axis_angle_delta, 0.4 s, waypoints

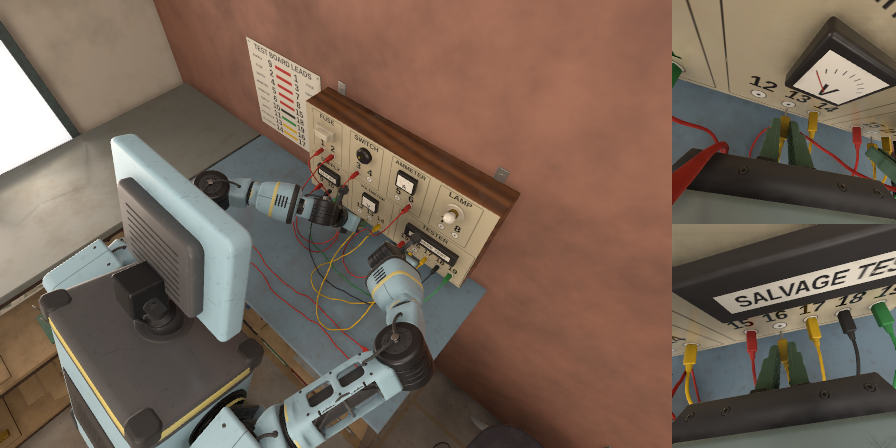R 707 -173 102, 66 1 -75, 0 -100 -1, 12. L 712 16 103, 66 -20 -72, -1 -97 26, 12. Base. Camera 113 -419 1099, 44 40 -81, 68 -74 0

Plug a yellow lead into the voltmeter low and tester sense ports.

right position: 1.0 0.0 0.1; rotation: -0.75 -0.66 0.01 0.5; gripper: 0.0
left position: 1.0 -0.1 0.1; rotation: -0.73 -0.67 -0.13 0.4; gripper: 0.0
